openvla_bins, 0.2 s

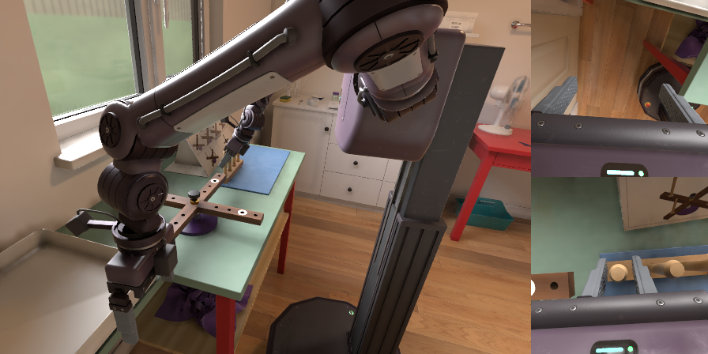R -156 -54 1158, -54 69 49, 25 -42 87, 32. L -184 200 492, -6 89 45, 16 -44 88, 110. Base. Camera 568, 7 -89 -45

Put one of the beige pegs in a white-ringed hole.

124 133 132 128 128 128 75 128 128 128 128 128 128 255 128 128 128
